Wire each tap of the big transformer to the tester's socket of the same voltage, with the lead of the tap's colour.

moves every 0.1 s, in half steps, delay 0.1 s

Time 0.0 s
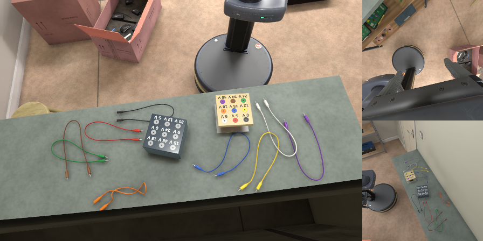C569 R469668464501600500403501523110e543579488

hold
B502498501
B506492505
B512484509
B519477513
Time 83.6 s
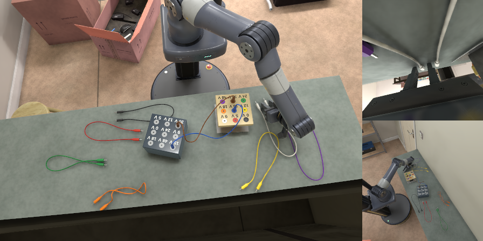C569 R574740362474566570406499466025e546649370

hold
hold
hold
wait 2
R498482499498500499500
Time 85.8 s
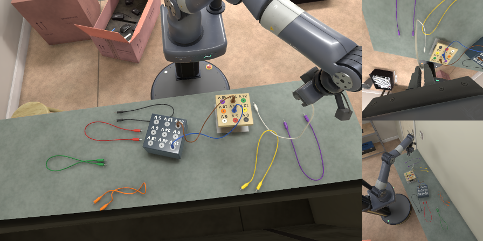C569 R573659332495597524419510442010e526604385

R498376490466490477500
R492376488466490477500
R481380479467490481500
R462392462467490486500
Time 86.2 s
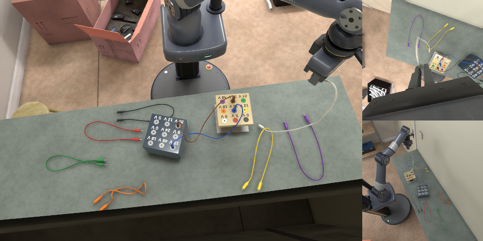C569 R573632328511599499425507434010e518593395

R445408444467490490500
R430430429467490495500
R419452420470490498500
R411474417473492502500
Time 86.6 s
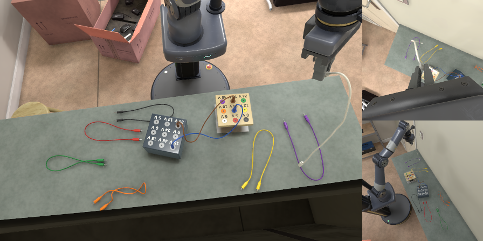C569 R562612316520595476431496428010e511590397

R414490420477492503500
R449496452
R480498485
R499498502
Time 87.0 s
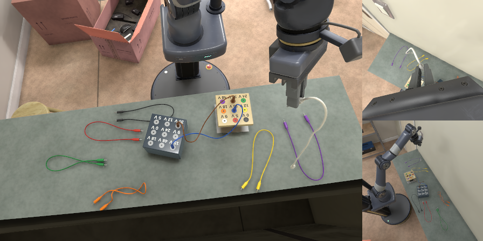C569 R546609301521591463436484425010e505590393

hold
hold
R497500503498500499500
hold
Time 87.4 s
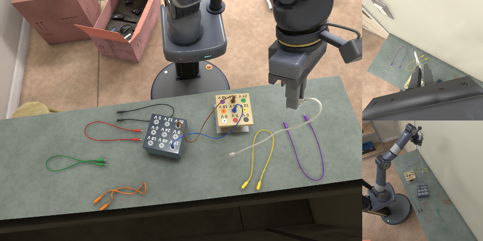C569 R546609300520591463436484425010e505590393

hold
R499498502
hold
hold
